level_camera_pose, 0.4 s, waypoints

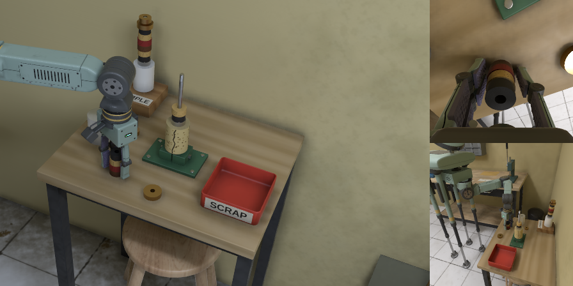R -136 898 972, 0 100 0, 67 1 -74, 46. Camera 920, 7 64 77, 99 -10 0
R466724493500600500567501426046

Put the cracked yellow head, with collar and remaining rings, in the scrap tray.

R466721493500600500567500426046
